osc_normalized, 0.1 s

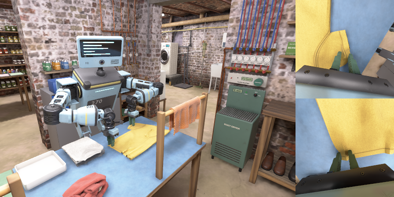R 480 -163 834, 0 0 -100, 99 14 0, 22. L 356 116 835, 0 0 -100, -99 -12 0, 22. Base. Camera 1345 -670 1478, -68 66 -32, 70 72 1

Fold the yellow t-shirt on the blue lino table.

[0.000, 0.000, 0.000, 0.000, 0.000, 0.000, 0.73, 0.000, 0.000, 0.000, 0.000, 0.000, 0.000, 0.73, 0.000, 0.000, 0.000]
